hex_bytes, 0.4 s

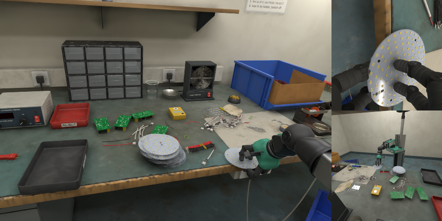R 323 489 615, -15 81 56, -21 -59 78, 21, tips 18 -19 146, 18 18 146, -18 17 145, -18 -10 145. Camera 496, 2 43 90, 100 -5 0

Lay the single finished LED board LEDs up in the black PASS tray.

800800800800800800FD38008008008008008008008008008007F4802
